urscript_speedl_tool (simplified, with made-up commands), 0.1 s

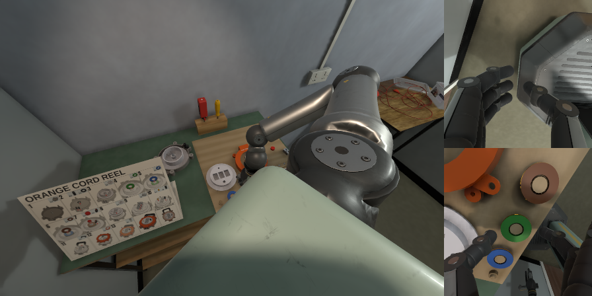R 123 691 310, 3 100 -3, 77 -4 -63, 61, tips 0 -40 145, 23 101 131, 0 38 147, -23 103 129. L -248 1101 -231, 0 100 1, 69 -1 72, 13, tips 0 17 145, 23 -15 147, 0 -15 147, -23 -15 147. Base. Head -46 52. Camera 1536, 0 79 62, 100 0 0

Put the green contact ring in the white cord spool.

right: speedl(in_tool([0.000, 0.000, 0.000, 0.00, 0.00, 0.00]), a=5)
right: rq_move(131)
right: set_thumb([0.000, 0.000, 0.000])
right: set_index([0.000, 0.000, 0.000])
right: set_middle([0.000, 0.000, 0.000])
right: set_ring([0.000, 0.000, 0.000])
left: speedl(in_tool([0.000, 0.000, 0.000, 0.00, 0.00, 0.00]), a=5)
left: rq_move(227)
left: set_thumb([0.000, 0.000, 0.000])
left: set_index([0.000, 0.000, 0.000])
left: set_middle([0.000, 0.000, 0.000])
left: set_ring([0.000, 0.000, 0.000])
set_base([0.000, 0.000, 0.00])
set_head([0.00, 0.00])
